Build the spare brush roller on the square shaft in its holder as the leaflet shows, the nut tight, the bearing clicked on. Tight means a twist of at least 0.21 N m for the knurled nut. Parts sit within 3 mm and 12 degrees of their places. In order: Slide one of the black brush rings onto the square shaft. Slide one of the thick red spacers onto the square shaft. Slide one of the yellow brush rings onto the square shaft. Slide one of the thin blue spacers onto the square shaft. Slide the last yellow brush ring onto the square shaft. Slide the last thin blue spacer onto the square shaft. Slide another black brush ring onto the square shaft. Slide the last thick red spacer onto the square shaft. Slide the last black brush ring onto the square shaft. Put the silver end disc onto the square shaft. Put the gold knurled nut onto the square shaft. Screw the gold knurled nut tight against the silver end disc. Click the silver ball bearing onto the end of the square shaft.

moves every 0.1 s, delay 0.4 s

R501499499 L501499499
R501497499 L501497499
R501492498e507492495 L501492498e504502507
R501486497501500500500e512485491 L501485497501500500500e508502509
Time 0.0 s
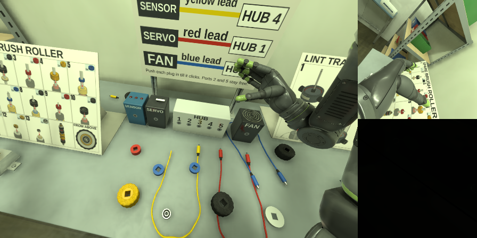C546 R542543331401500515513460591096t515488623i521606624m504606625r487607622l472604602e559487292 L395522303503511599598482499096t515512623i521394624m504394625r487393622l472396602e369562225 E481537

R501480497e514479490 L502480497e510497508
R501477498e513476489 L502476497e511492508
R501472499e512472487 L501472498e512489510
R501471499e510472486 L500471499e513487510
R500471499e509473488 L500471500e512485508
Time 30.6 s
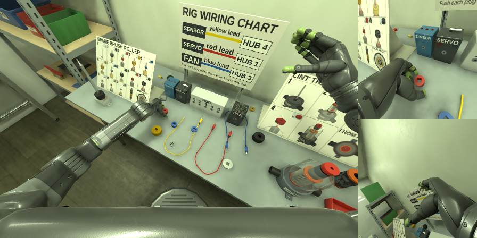C554 R573543336411500545542461582096t515488623i521606624m504606625r487607622l472604602e592485274 L478649372547587514530500405033t515486624i515420626m506456574r490459566l479461560e410608281 E500554

Li500506500
L500497500t500496500i500506500
L500492500t499496500i499506500
L499487499t500496500i500506500e496495504
L499484499t500498499i500503499e494494504
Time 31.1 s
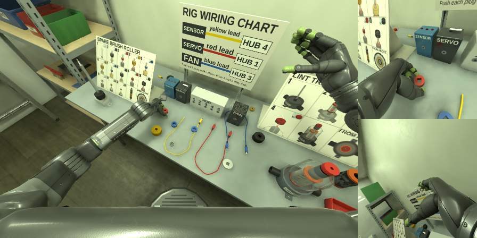C554 R573543336411500545542461582096t515488623i521606624m504606625r487607622l472604602e592485274 L478649372547587514530500405022t516479624i515429626m506456574r490459566l479461560e410608281 E500554

L499481499t501494499i501507498m500500499r500500499l500500499e495494505
L499476499t501489498i502511497m500500497r500500497l500500497e496493505
L499475499t501488498l501500497e496493505
L500476500t501487497i502512497m500500497r500500497e497493506
L500484500i501512497m500500497r500500497l501499498
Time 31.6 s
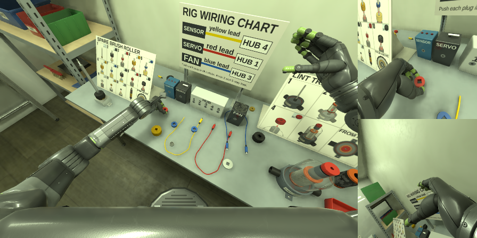C554 R573543336411500545542461582096t515488623i521606624m504606625r487607622l472604602e591485274 L478643372547587514530500405018t515478624i515433626m506456574r490459566l479461559e409606282 E500554

Lm500500497l500500498
L499497499m500500497r500500497l500500498
Lm500500497r500500497l500500498
hold
L496493500501499500500m500500497r500499497l500499498
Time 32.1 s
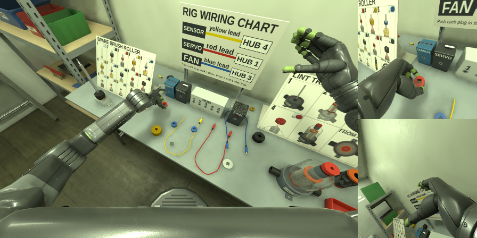C554 R573543336411500545542461582096t515488623i521606624m504606625r487607622l472604602e591485274 L478634372547587514530500405016t515476624i515433626m506456569r490460561l479460555e407603285 E500554

L490482501501496499500
L479470503501493497500
L469463505501491497500m500499498r499499499l500499499
L460462507501490497500
L457461508501489497500e479483499
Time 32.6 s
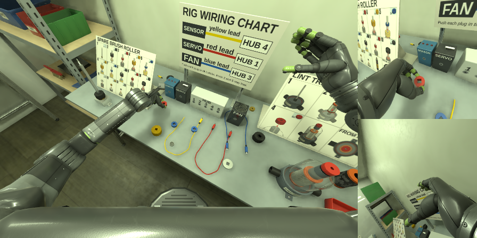C554 R573543336411500545542461582096t515488623i521606624m504606625r487607622l472604602e591485274 L476631372547587516532500405017t515476624i515433626m507456565r491459557l479460552e406603285 E500554

L456462509501488497500r500498499l500499499e480482500
L457461509501487498500
L457462509501486498500
L458460510501486499500
L459460510501485499500
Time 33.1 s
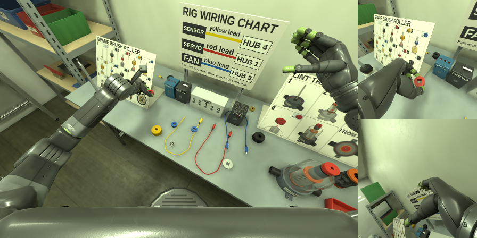C554 R573543336411500545542460582096t515488623i521606624m504606625r487607622l472604602e592485274 L457612377548584527549500413017t515476624i515433626m507455563r490458556l478458551e397596284 E500554

L458461510500484500500
L456464510500484501500
L455466511500484501500e494479509
L453469510499484501500
L450472509498483501500
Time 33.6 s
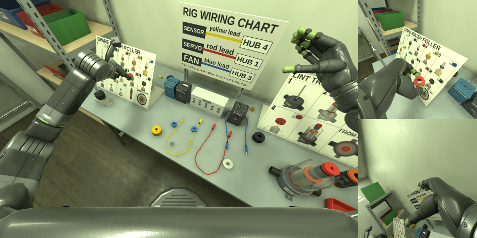C554 R573543336411500545542461582096t515488623i521606624m504606625r487607622l472604602e592485274 L435592382541582539570500428017t515476624i515433626m507455563r490456556l478458551e392588286 E500554

L449477508498483502500
L447481508498484502500
L447486508497485502500
L447490507497485502500e497483505
L455496505498487502500e497486504
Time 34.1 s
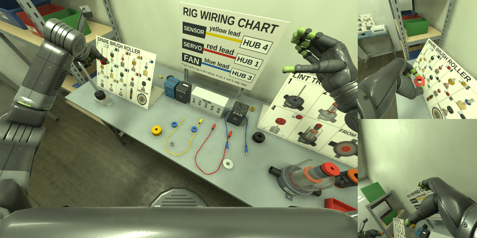C554 R573543336411500545542461582096t515488623i521606624m504606625r487607622l472604602e592485274 L410578388527584547587499451017t515476624i515433626m507455563r490456556l478458551e390578291 E500554

L465503503498490501500
L478505501499493501500
L491502500
hold
hold
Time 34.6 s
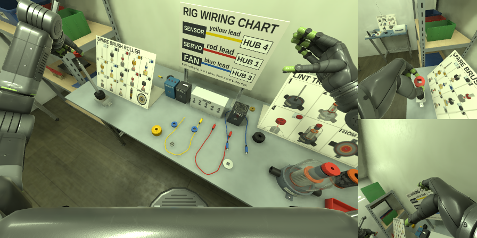C554 R573543336411500545542461582096t515488623i521606624m504606625r487607622l472604602e592485273 L385575391514587547596500473017t515476624i515433626m507455563r490456556l478458551e389570293 E500554

L501499499500500500500
hold
L501502499
L501508499500499500500
L501514499500498500500
L501517499
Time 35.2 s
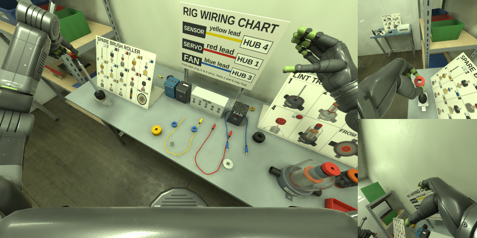C554 R573543336411500545542461582096t515488623i521606624m504606625r487607622l472604602e592485273 L383576392512587548597500476017t515476624i515433626m507455563r490456556l478458551e389570293 E500554

L500517499
L500515498
L500515498
L500517499
L500526499
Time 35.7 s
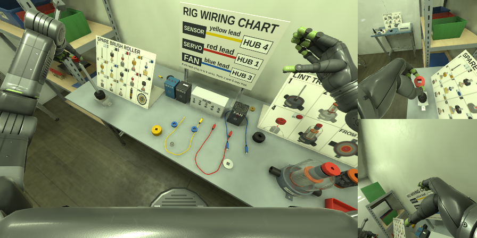C554 R573543336411500545542461582096t515488623i521606624m504606625r487607622l472604602e592485273 L383582392511587548597500477017t515476624i515433626m507455563r490456556l478458551e389574292 E500554

L501535499
L501543499e500515491
L500545499
L499546498
L500544498
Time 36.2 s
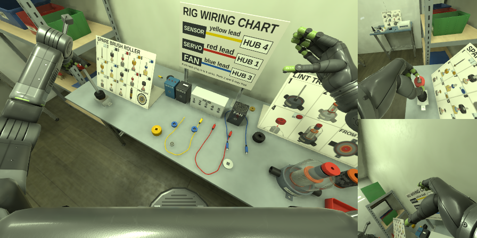C554 R573543336411500545542461582096t515488623i521606624m504606625r487607622l472604602e592485274 L383593392511587548597500477017t515476624i515433626m507455563r490456556l478458551e390580289 E500554

L501544498
L501544499
L501536499
L500522499
L500509499
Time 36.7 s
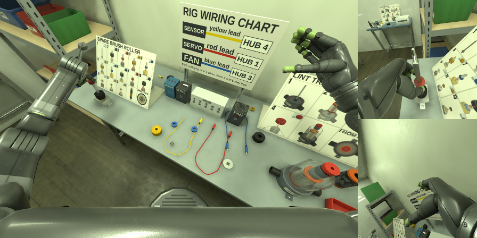C554 R573543336411500545542461582096t515488623i521606624m504606625r487607622l472604602e592485274 L383617392511587547597500477017t515476624i515433626m507455563r490456556l478458551e391588285 E500554

hold
hold
hold
hold
L500500499t500494499i501507499
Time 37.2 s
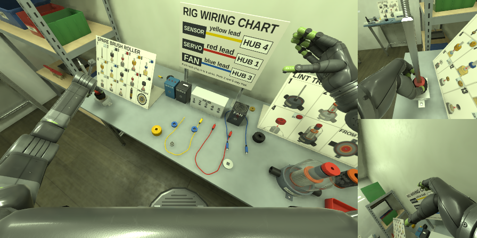C554 R573543336411500545542461582096t515488623i521606624m504606625r487607622l472604602e592485274 L383630392511587548597500477017t515476624i515433626m507455563r490456556l478458551e394592284 E500554

L500500498t499500500i500501500
L500500497t500501500i500499500
L499499496t500502500i500498500
L497496488t500502500i500498500e490498491
L495493479t500503500i500497500e482497483
L494487473t500508500i500491500m500501504r500502504l500502503
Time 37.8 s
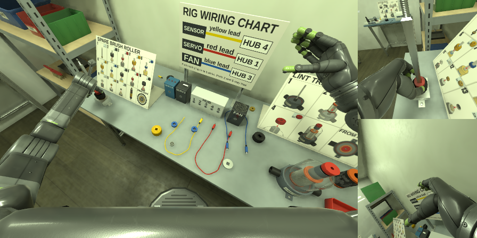C554 R573543336411500545542461582096t515488623i521606624m504606625r487607622l472604602e592485274 L383630391511587548597500477019t515478624i515432626m507455563r490456556l478458551e393592284 E500554

L495482470500501500500t500501500i500497500m500501506r500501503l500501503
L505477471500505499500t500505500i500494500m500500506r500502507l500501503
L518477474500509499500t500501500i500499499m500500506r500501504l501502504
L534483477500514500500t500508500i500493499m500500505r500500504
L545492478500517500500t500502500i500499500m500501504r500500502l501501503
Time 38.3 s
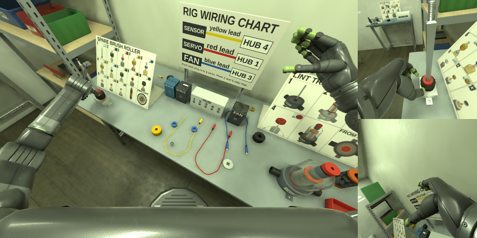C554 R573543336411500545542460582096t515488623i521606624m504606625r487607622l472604602e592485273 L381626382511587548597500477028t515483624i515425626m507456566r490458558l478459553e385590275 E500554

L551498478500519500500t500506500i500494500r500500502l501501502e491498484
L551500478500518499500t500502500i500497500m500500501r500500502l500500502e493497487
L551502477500519499500t500508500i500492500r500500502l500500502
L551504476500519499500t500501500i500498500r500501501
L549506476500519500500t500506500i500494500r500501501
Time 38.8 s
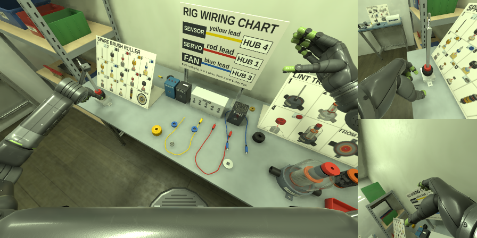C554 R573543336411500545542460582096t515488623i521606624m504606625r487607622l472604602e592485274 L398620370522587544589501455034t515488624i515421625m507457573r490459564l479461557e378588265 E500554

L549507477500519500500t500502500i500497500
L549510477499518500500t500505500i500494500
L550512478499517500500t500502500i500498500e505508500
L549513479499516501500t500504500i500496500
L549514480499515501500
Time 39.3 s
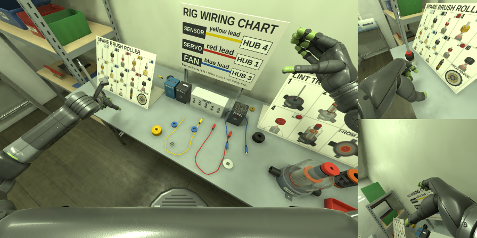C554 R573543337411500545542460582096t515488623i521606624m504606625r487607622l472604602e592485274 L424622358535587535570501429045t515495624i515413625m507456574r490460566l479461559e377590260 E500554

L550516480499515500500t500502500
L548517480500514500500
L546518481500512501500
L542519483499510501500e518517506
L532518488499508501500
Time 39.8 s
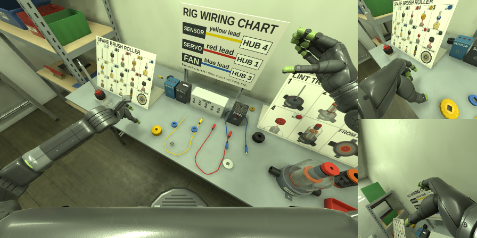C554 R573543336411500545542460582096t515488623i521606624m504606625r487607622l472604602e592485274 L450630347542588522547500412052t515499625i515408625m507456574r490460566l479461559e382597261 E500554

L521516492500506501500
L510510495
hold
hold
hold
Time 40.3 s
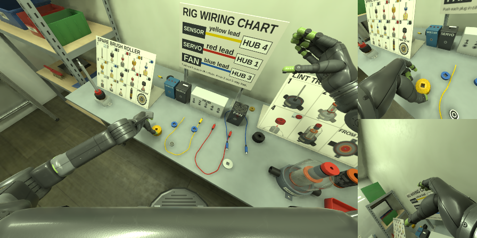C554 R573543336411500545542461582096t515488623i521606624m504606625r487607622l472604602e592485274 L468639339543589515532500405052t515499625i515408625m507456574r490460566l479461559e390605263 E500554

L499504500
L499510500500501500500
L499513500
L499512500
L500510499
L500508499
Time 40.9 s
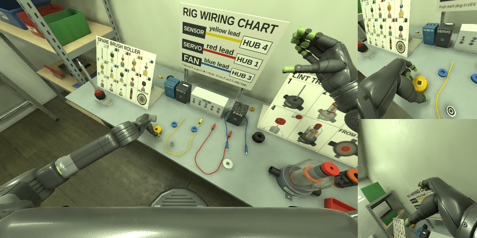C554 R573543336411500545542460582096t515488623i521606624m504606625r487607622l472604602e592485274 L469641339544589514531500405052t515499625i515408625m507456574r490460566l479461559e391606262 E500554

hold
L499501500
hold
Lt500496500i500505500
hold
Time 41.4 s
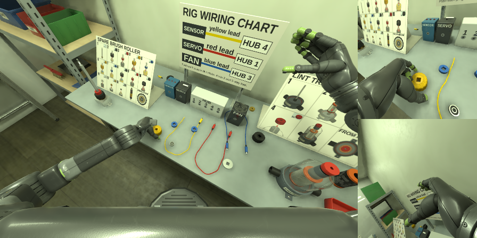C554 R573543336411500545542460582096t515488623i521606624m504606625r487607622l472604602e592485274 L469647339544589514530500405052t515499625i515408625m507456574r490460566l479461559e392607261 E500554

Lt500496500
Lt500496500i500505500
Lt500496500i500505500
Lt500496500i500505500
Lt500496500i500505500
Lt500496500i500505500
Li500505500
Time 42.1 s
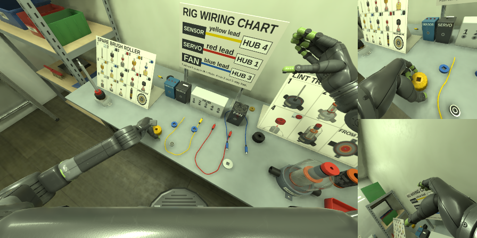C554 R573543336411500545542460582096t515488623i521606624m504606625r487607622l472604602e592485274 L469647339544589514531500405042t515493625i515415625m507456574r490460566l479461559e392607261 E500554

Lt500496500i500505500
Li500505500
Lt500496500i500502500
L500497500t500497500i500504500
L500493500t500493499i501508499m500500498r500500498l500499498
L500488500t501489499i502512498m500500497r500500497l501500497
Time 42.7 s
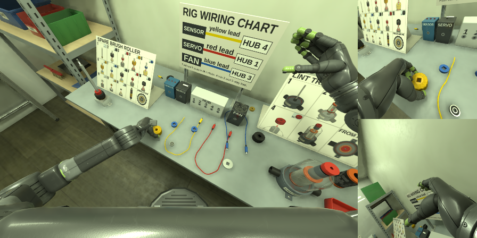C554 R573543336411500545542460582096t515488623i521606624m504606625r487607622l472604602e592485274 L469647339544589514531500405033t515488625i515423626m507456574r490460566l479461559e392607261 E500554

L499484500m500500497l501499497
L500480499t501487499i501513498m500500497r500500497l501499498
L499477500m500500497r500500497l501500498e495492508
L500476500m500500497l500500498
L500477500i501512498m500500497r500500497l500500498
